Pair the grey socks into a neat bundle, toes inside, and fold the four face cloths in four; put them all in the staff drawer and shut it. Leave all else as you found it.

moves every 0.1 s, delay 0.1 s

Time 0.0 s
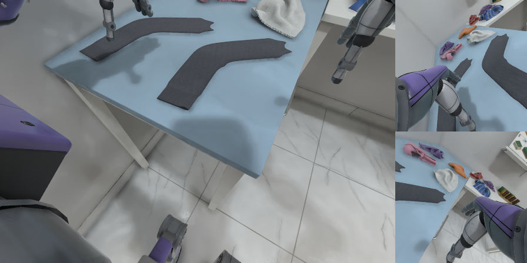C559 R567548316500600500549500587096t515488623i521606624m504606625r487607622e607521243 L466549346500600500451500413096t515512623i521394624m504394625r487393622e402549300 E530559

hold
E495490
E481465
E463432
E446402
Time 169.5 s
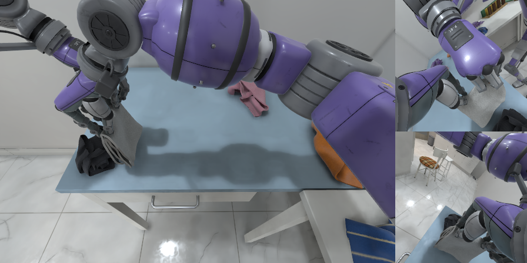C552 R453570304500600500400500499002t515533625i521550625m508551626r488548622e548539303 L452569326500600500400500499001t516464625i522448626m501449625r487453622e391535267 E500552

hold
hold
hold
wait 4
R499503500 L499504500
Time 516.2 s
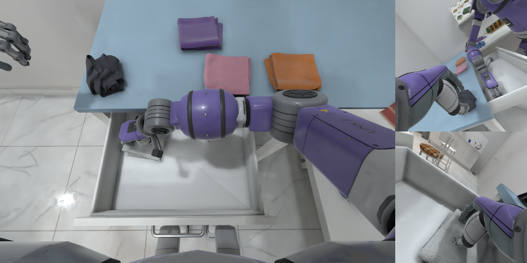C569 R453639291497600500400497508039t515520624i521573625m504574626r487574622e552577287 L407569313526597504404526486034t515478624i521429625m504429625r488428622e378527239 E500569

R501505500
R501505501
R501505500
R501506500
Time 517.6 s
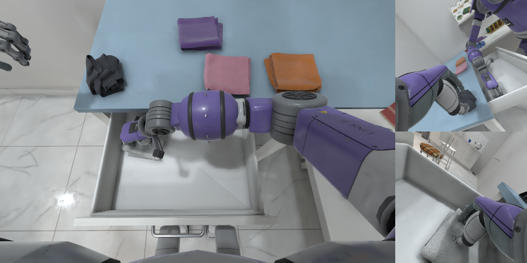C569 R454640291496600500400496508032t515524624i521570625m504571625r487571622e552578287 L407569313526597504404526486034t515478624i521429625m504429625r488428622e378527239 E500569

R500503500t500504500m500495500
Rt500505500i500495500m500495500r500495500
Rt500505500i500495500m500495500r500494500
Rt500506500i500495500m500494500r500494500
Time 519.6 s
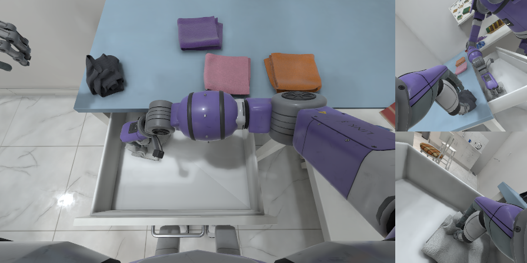C569 R453641291496600500400496508007t516529625i521551626m502551626r487549622e552578287 L407569313526597504404526486034t515478624i521429625m504429625r488428622e378527240 E500569

Rt504538483m503488494
Rt504539483i498478489
Rm503488494
R501503500
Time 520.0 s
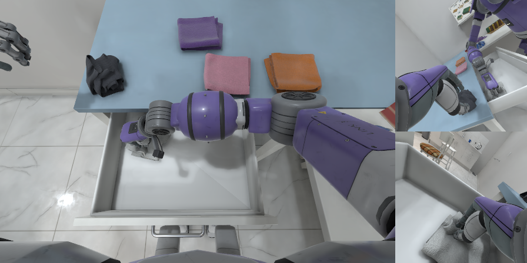C569 R453641291496600500400496508006t516529625i521550626m504550626r487548622e552578286 L407569313526597504404526486034t515478624i521429625m504429625r488428622e378527240 E500569

hold
hold
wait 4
R501502500
R502501500
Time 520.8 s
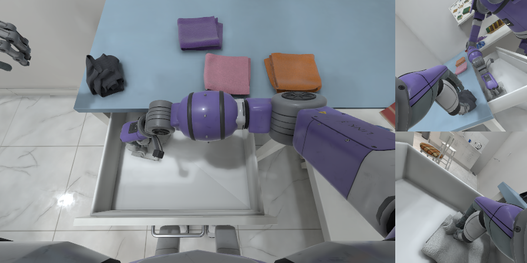C569 R454640291496600500400496508006t517529625i521550626m507549626r487548622e552578287 L407569313526597504404526486034t515478624i521429625m504429625r488428622e378527239 E500569

R502499500
R501497500
R501494500
R501492500
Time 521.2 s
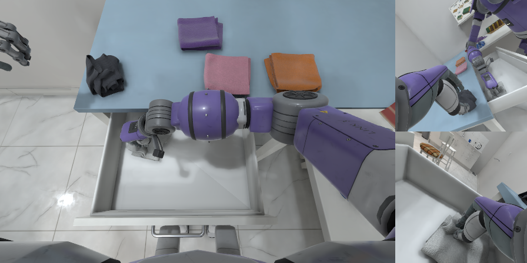C569 R454639291497600500400497508006t517529625i521550626m507549626r487548622e553578287 L407569313526597504404526486034t515478624i521429625m504429625r488428622e378527239 E500569

R501493500
R501494499
R501495499
R500496500
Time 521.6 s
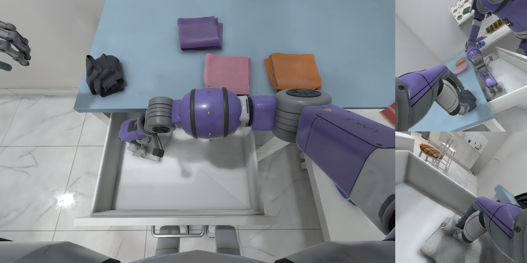C569 R455636291497600500400497508005t517529625i521550626m507549626r487548622e554577287 L407569313526597504404526486034t515478624i521429625m504429625r488428622e378527239 E500569

hold
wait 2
R501500499
R502500498
R503500498500499500500
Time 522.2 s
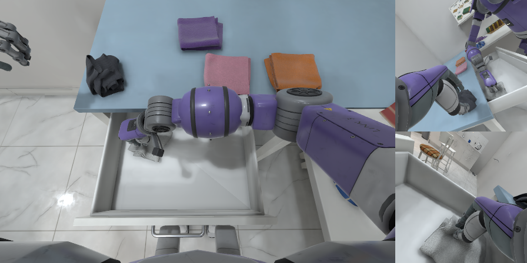C569 R455636291497600500400497508005t517529625i521550626m507549626r487548622e554577288 L407569313526597504404526486034t515478624i521429625m504429625r488428622e378527239 E500569

R504500498500498500500
R505500498500497500500
R505500497500497500500
R505500497500497500500
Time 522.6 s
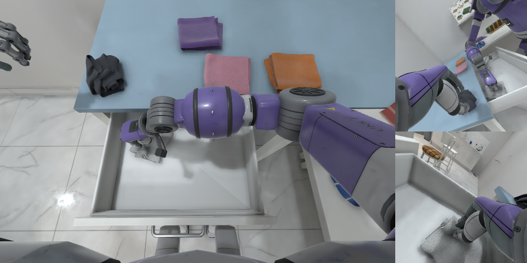C569 R457636290497600500400497504005t517529625i521550626m507549626r487548622e556576288 L407569313526597504404526486034t515478624i521429625m504429625r488428622e378527239 E500569

R504499498
R503499499500499500500
R502500499500499499500
hold
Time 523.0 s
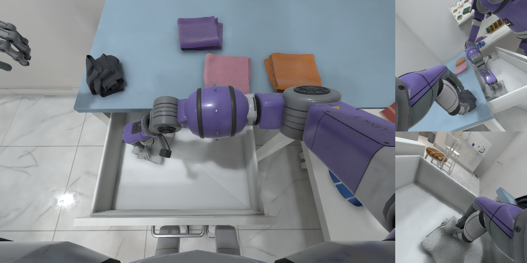C569 R458635289497600500400497502005t517529625i521550626m507549626r487548622e557576288 L407569313526597504404526486034t515478624i521429625m504429625r488428622e378527239 E500569

hold
hold
R500500501
R500500503502499500500
R499500505503498501500
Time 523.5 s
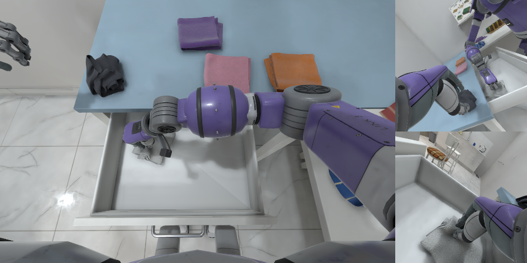C569 R458635290497600501400497501005t517529625i521550626m507549626r487548622e557575289 L407569313526597504404526486034t515478624i521429625m504429625r488428622e378527239 E500569

R499500506504498501500
R499500507504498500500
R499500508505498500500
R499501508506498500500
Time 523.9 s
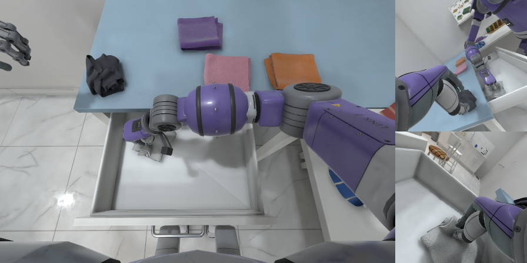C569 R458635293496600507400497498005t517529625i521550626m507549626r487548622e557575289 L407569313526597504404526486034t515478624i521429625m504429625r488428622e378527239 E500569

R499501508506498500500
R498501509505498500500
R498502509505498500500
R498504508504499500500
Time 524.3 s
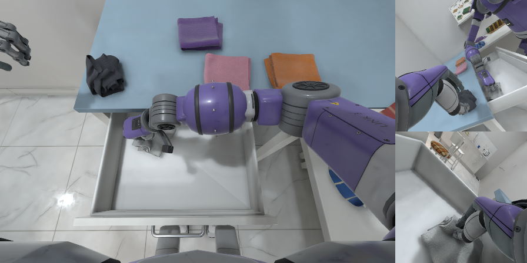C569 R457636297496599515400497495005t518529625i521550626m507549626r487547622e556574290 L407569313526597504404526486034t515478624i521429625m504429625r488428622e378527239 E500569

R499505506504499500500
R500506504
R500507501
R500506500
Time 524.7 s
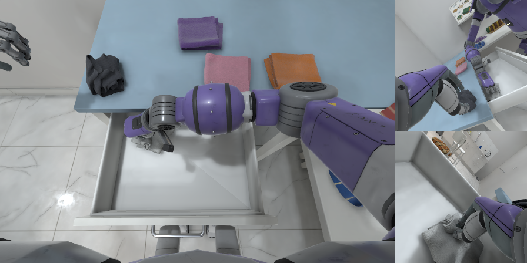C569 R457639299496598519400497494005t518530625i521550626m507549626r487547622e555575289 L407569313526597504404526486034t515478624i521429625m504429625r488428622e378527239 E500569

R500504500
R500503500
hold
hold
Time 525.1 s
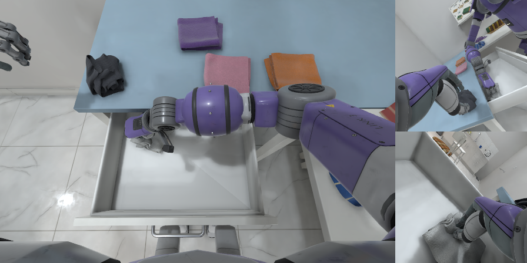C569 R457640299496598519400497494005t518530625i521550626m507549626r487547622e555575289 L407569313526597504404526486034t515478624i521429625m504429625r488428622e378527239 E500569

Rt502538485i497479490
Rt500527490i499489495m497497496r499507501
Rt498505498i500509500m497512500r499516501
Rt497489499i499518500m498523501r500525500
Rt497485500i499521500m499519500r500518500
Rt498485499i499521498m499514499r501509499
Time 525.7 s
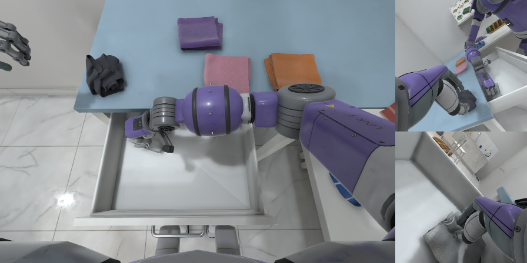C569 R457640299496598519400497494030t516523625i521566626m505569626r487570622e555575289 L407569313526597504404526486034t515478624i521429625m504429625r488428622e378527239 E500569

Rt499490499i499516498m499507499r501506499
Rt499494499i499511498
Rm500501500
Rt500501500i500503500r500499500
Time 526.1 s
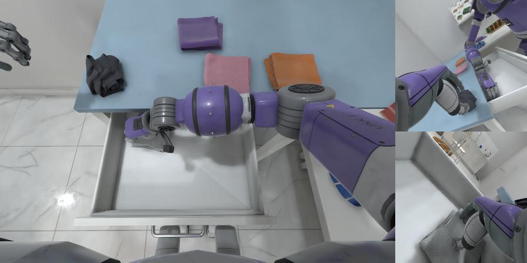C569 R457640299496598519400497494050t514514624i520582624m504575625r488575621e555575289 L407569313526597504404526486034t515478624i521429625m504429625r488428622e378527239 E500569

Rt501509500i501496501m500498500r500497500
Rt501517499i501491501m500496499
Rt502523496i500486500m500494498
Rt501517496r500498500
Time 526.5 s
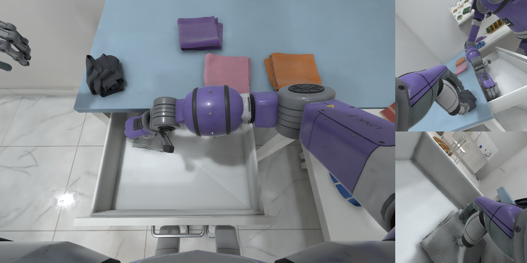C569 R457640299496598519400497494029t515529623i521575625m504571624r488573621e555575289 L407569313526597504404526486034t515478624i521429625m504429625r488428622e378527239 E500569

Rt501507499m500496500r500496500
Rt500498501i500499500r500495500
Rt499495502r500496500
Rm500498501r500497500
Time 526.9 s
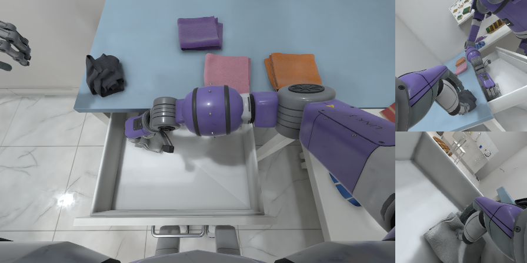C569 R457640299496598519400497494021t516533622i520570624m504568624r488568621e555575289 L407569313526597504404526486034t515478624i521429625m504429625r488428622e378527239 E500569

Rt499496501i501501500r500498500
Rt500497501r500498500
Rt500497501i500501501
hold
Rr500499500
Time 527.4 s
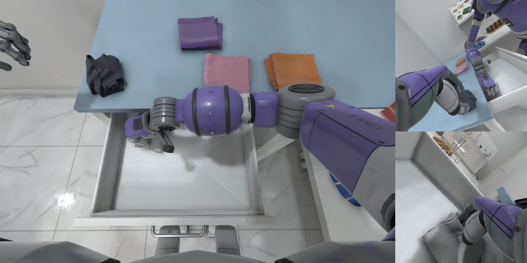C569 R457640299496598519400497494026t515529624i521571625m504567625r488565621e555575289 L407569313526597504404526486034t515478624i521429625m504429625r488428622e378527239 E500569

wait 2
R500496499
R501492498
R501487497
R502482495
